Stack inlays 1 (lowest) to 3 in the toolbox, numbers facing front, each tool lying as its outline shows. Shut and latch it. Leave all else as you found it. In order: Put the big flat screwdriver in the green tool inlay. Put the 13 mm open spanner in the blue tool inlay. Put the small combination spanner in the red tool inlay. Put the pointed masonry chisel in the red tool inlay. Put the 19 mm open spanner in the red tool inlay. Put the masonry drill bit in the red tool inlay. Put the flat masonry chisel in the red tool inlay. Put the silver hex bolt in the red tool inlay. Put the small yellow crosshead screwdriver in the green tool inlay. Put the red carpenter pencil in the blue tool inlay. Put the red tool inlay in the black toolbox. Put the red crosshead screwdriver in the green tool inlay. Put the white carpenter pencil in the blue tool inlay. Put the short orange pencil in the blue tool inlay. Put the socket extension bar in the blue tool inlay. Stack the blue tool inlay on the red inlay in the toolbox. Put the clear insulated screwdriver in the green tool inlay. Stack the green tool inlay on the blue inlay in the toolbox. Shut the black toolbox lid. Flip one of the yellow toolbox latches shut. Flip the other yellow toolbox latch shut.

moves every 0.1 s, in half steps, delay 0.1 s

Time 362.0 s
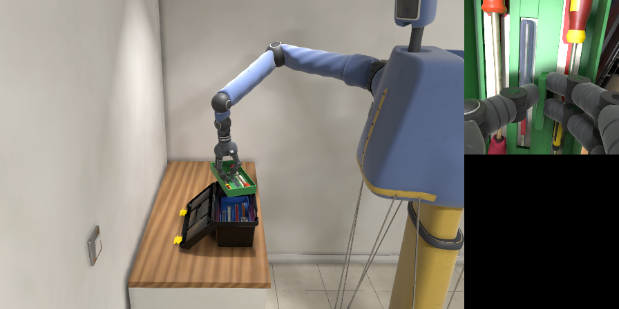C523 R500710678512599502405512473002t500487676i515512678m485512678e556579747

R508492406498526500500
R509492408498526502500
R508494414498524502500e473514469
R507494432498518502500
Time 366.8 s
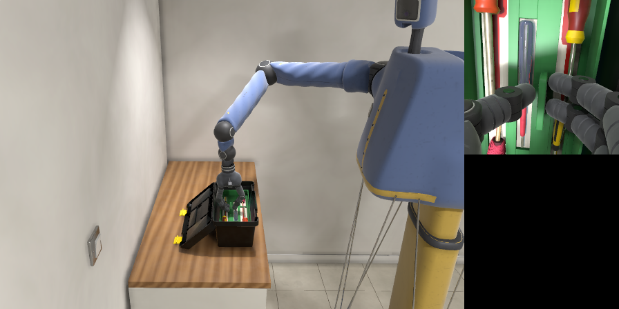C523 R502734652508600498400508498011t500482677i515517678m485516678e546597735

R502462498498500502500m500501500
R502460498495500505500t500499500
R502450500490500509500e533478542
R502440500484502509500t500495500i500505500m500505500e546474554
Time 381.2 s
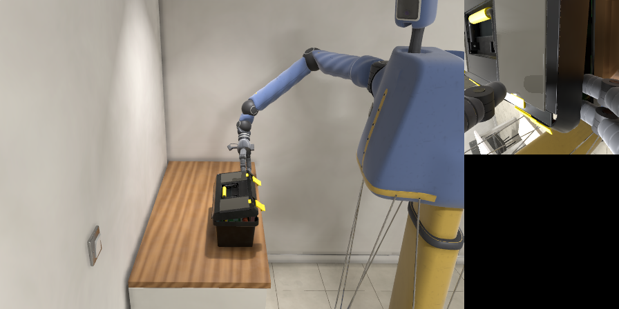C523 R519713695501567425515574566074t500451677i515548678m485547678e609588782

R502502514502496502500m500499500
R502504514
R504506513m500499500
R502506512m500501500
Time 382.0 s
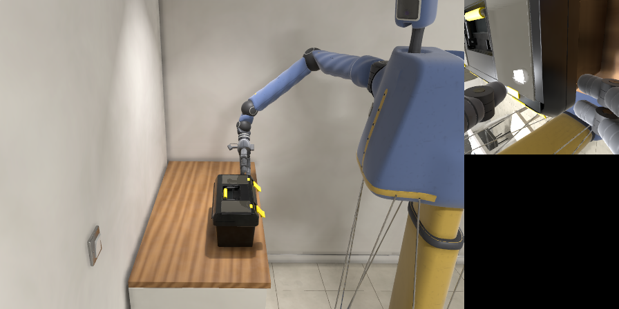C523 R519715703502567426510574567074t500451677i515547678m485548678e609588782

hold
hold
hold
R503476496
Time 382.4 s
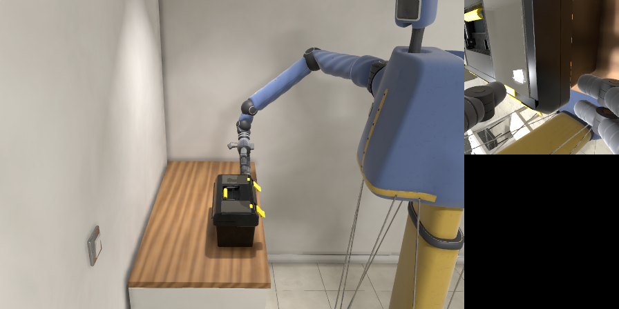C523 R519715704502567426510574567074t500451677i515547678m485548678e609588782

R503454496
R505440497500504500500
R507440493502510500500t500496500i500505500m500504500
R513458484504528499500t500487500i500513500m500512500e567498522
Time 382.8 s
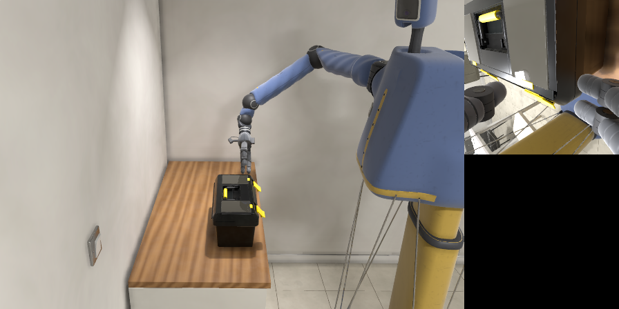C523 R519704704499568426513573567075t500450677i515548678m485548678e617585784

R520478475505546495500m500512500e589510523
R525486472505556495500e600518523
R525488470505558495500e595514514
R525490470505560495500e581510512
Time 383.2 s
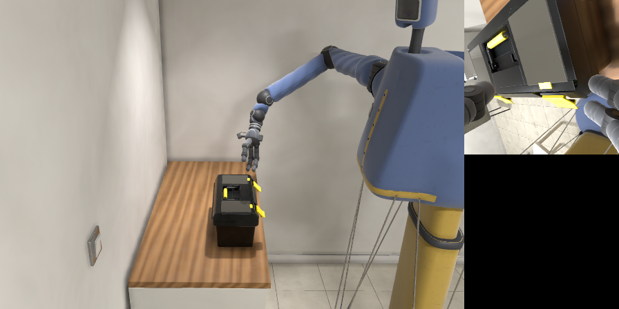C523 R523701698475572435541569560099t500438677i515560678m485560678e637587789

R523490469503560494500i500501500
R524488468503558494500
R524488468503558492500
R524490468501558492500
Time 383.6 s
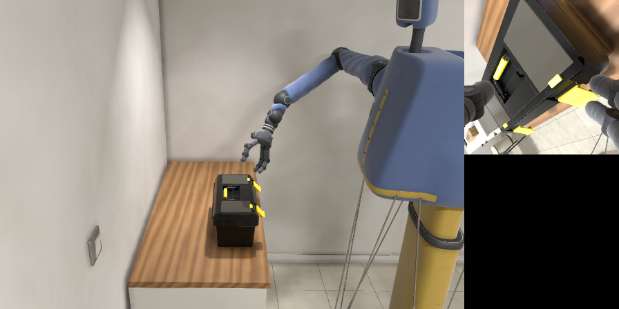C523 R528699692453576454567564537099t500438677i515560678m485560678e648589790

R523490469501558494500
R523490469499556494500
R519490471499550492500e460496499
R514494476501538494500e454496496
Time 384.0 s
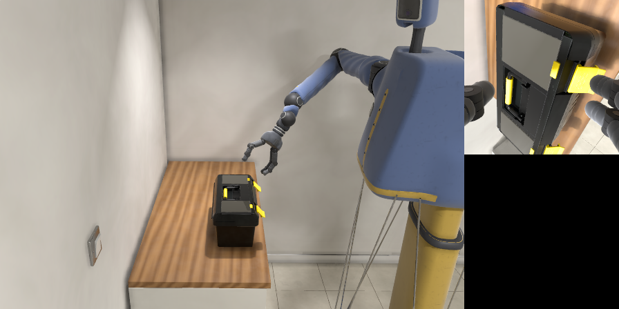C523 R532698687443579476580560505099t500438677i515560678m485560678e643589789

R509494483500526498500e470496497
R508498491500512498500e489500496
hold
hold
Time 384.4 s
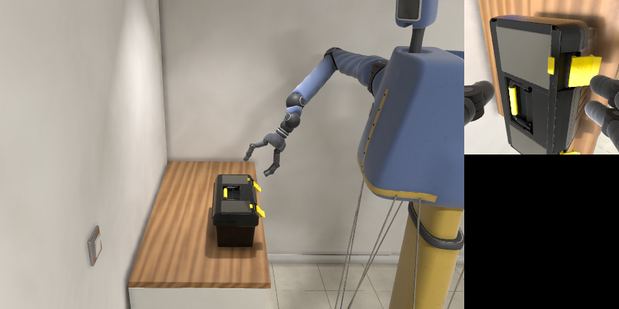C523 R533698686442579483581559496099t500438677i515560678m485560678e638589789

R503496496500500500500
R501500496
R501522494
R501546494
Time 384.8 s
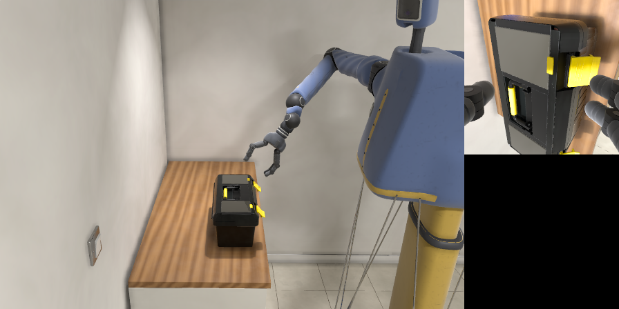C523 R533700685442579483581558496099t500438677i515560678m485560678e636590789

R499564496
R499572496
R497556495
R490534496e492522497
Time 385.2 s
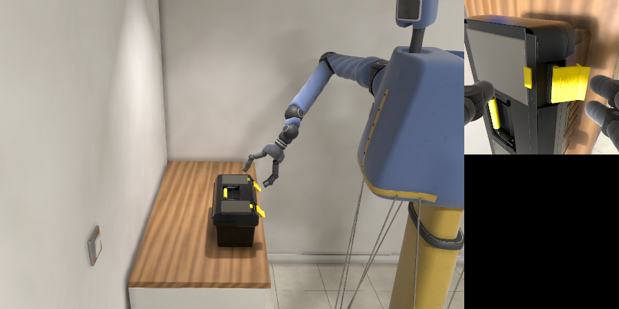C523 R532714685442580483581558496099t500438677i515560678m485560678e631595787

R482516497e491518494
R478504496e488506498
R476500498
R474500498
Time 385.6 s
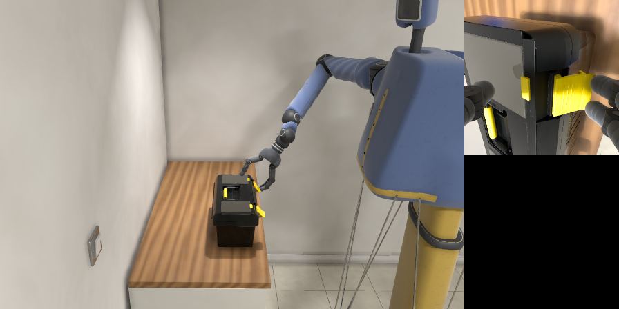C523 R527717685442579483581558496100t500438677i515561678m485560678e627598786

R476500496
R478500496
R486498498
R500496498
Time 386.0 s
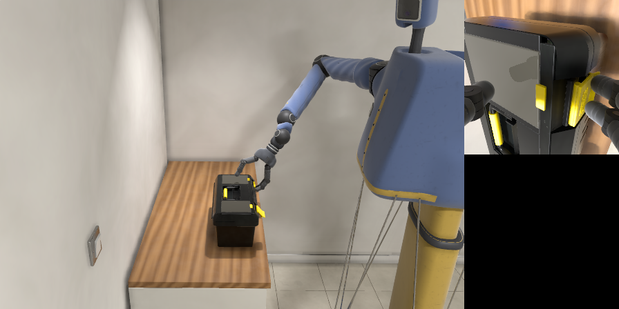C523 R522718684442580483581558496100t500438677i515562678m485560678e623598785

R520494499
R539492498i500498500
R550490494
R547490484
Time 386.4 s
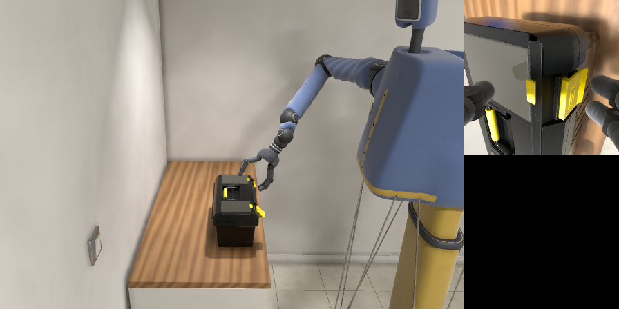C523 R529716684442579483581558496100t500438677i515561678m485561678e629598787

R529492458e489504496
R512496431e443508486
R502500417
R501500413
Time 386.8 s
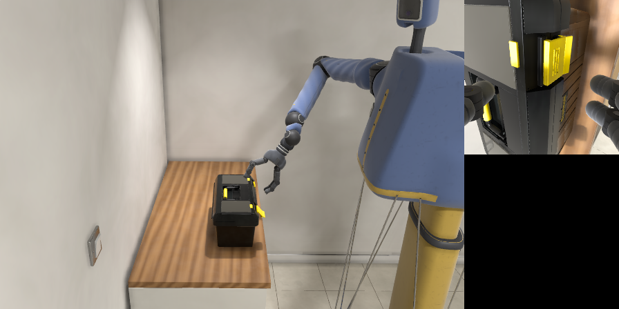C523 R533716672442579483581559496100t500438677i515560678m485561678e618600784

R505498414
R505498414e407520460
R503496411
R503496411
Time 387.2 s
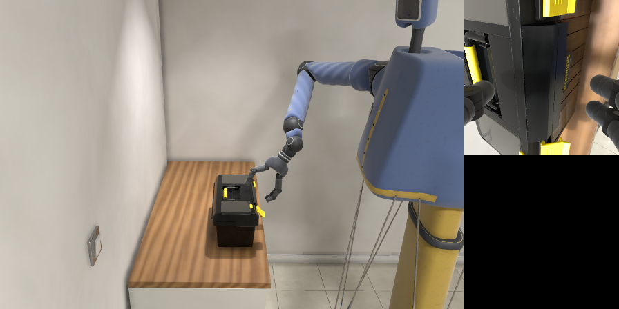C523 R533716653441579483581559496100t500438677i515560678m485561678e597606775

R503498413e397512440
R500498415e392508429
R500498417
R501498425
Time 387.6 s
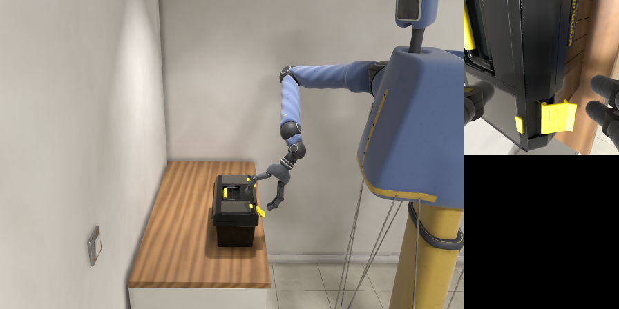C523 R533716634441579483581559496100t500438677i515560678m485561678e572609759

R495498448
R487500471
R482500487
R481500495e492488497
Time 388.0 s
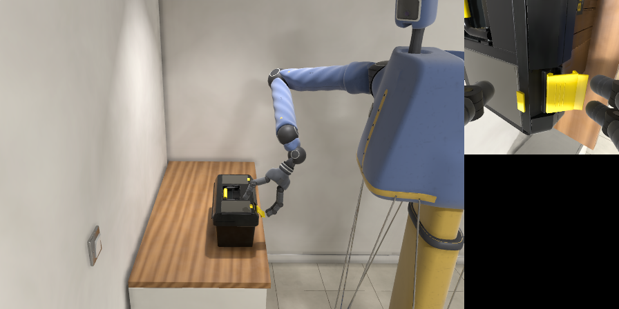C523 R530717627441579483581559496100t500438677i515561678m485561678e562610750

R478500496
R474500496
R476500496
R478500498
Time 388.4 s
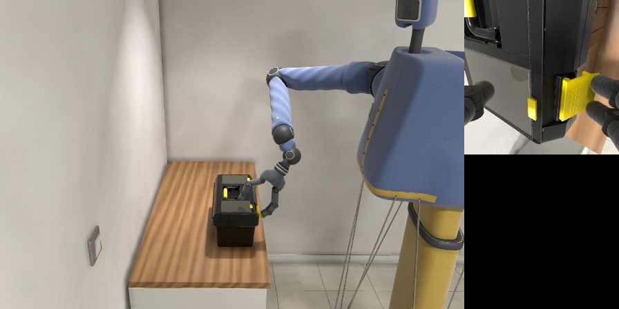C523 R525718626442579483581559496100t500438677i515561678m485561678e560608748

R488498498
hold
R503496496500500500500
hold
R505496497
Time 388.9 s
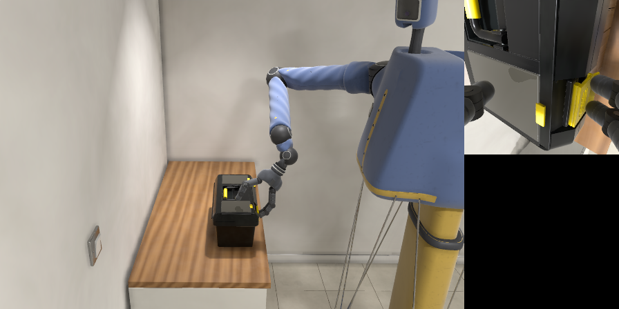C523 R523718627442579483581558496100t500438677i515561678m485561678e560608748

R521490497
R538484502
R541480521498500498500
R533476544497498493500e566468564
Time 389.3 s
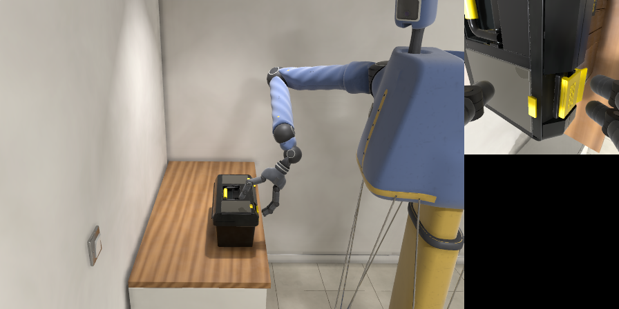C523 R529715629442580482581558495100t500438677i515561678m485561678e564607752

R523474567495498491500e588446580
R519472578495498491500e611448590
R516470584493496491500e633452591
R516470586494496489500e640460585
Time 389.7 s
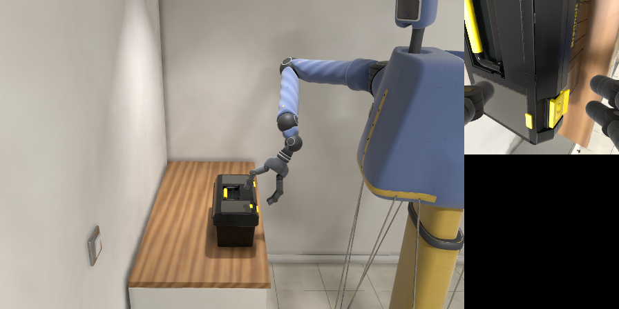C523 R533710643447582479585553495100t500438677i515560678m485561678e578599765

R516470588494496489500e644464573
R515470592494496489500e645462563
R516470596494496489500
R518468598494496487500
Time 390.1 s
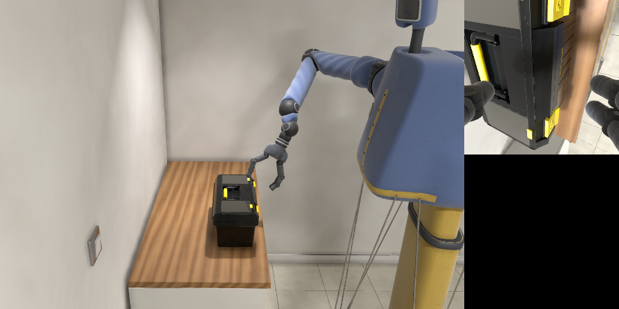C523 R537703667456585473589544495100t500438677i515560678m485561678e616588784

R518468598494496487500
R516468598494498489500
R516472588494498489500
R511478567497498491500
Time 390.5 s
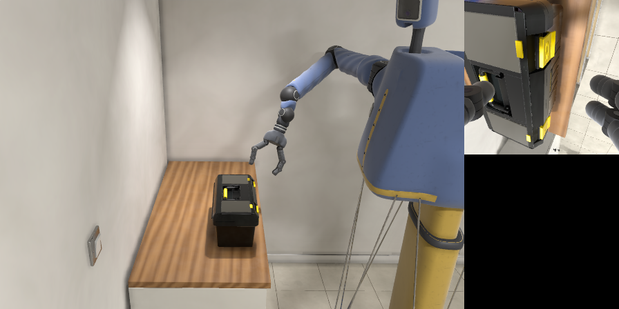C523 R541697686463587468593537495100t500438677i515560678m485561678e639586789

R505486541499498494500
R501494516
hold
hold
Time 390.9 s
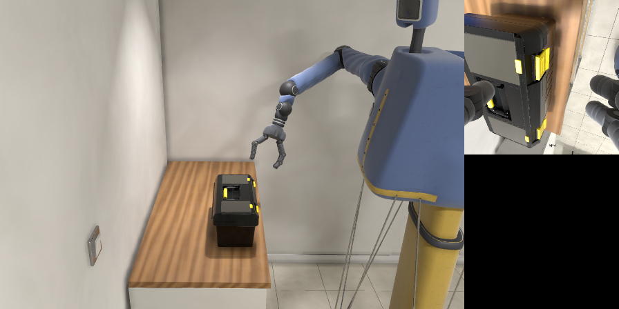C523 R542695694467588466594534495100t500438677i515560678m485561678e649586790

hold
R502496498
hold
hold
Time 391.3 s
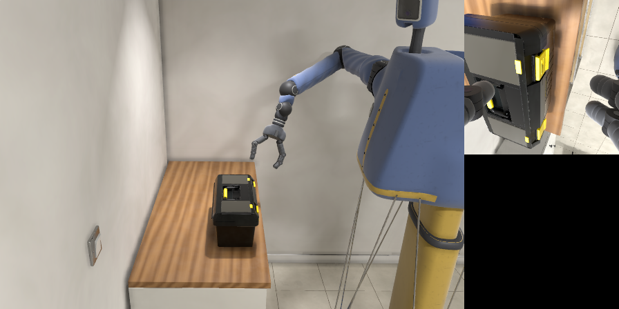C523 R542695695467588466594534495100t500438677i515560678m485561678e649586790

hold
hold
hold
hold
hold
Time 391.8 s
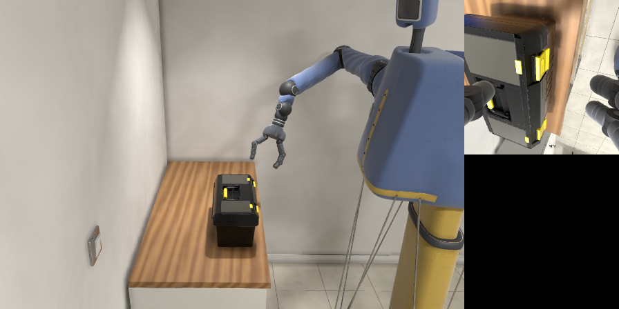C523 R542695694467588466594534495100t500438677i515560678m485561678e649586790

hold
hold
hold
hold
